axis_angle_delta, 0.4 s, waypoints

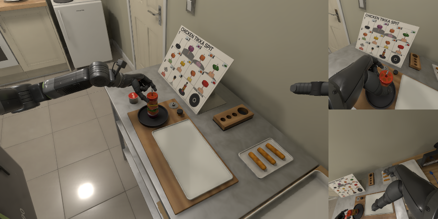R 506 -258 503, 28 77 -57, 81 -51 -29, 96, tips 15 -12 123, 21 106 124, 4 106 125, -13 107 122, -28 104 102. L 543 253 151, 36 -62 -69, -86 -50 0, 42, tips 15 -8 124, 15 -86 126, 6 -44 75, -10 -40 65, -21 -39 59. Camera 189 -271 675, 45 55 -70, 78 -62 2

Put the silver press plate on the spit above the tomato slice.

right position: -0.1 0.1 0.1; rotation: -0.11 -0.99 0.03 0.1
left position: 0.9 6.3 0.2; rotation: -0.26 -0.12 -0.96 3.3; gripper: 4.0; thumb: 0.0 -0.3 0.0; index: 0.0 -0.1 0.0; middle: 0.0 0.0 -0.1; ring: 0.0 0.0 0.0; little: 0.0 0.0 0.1
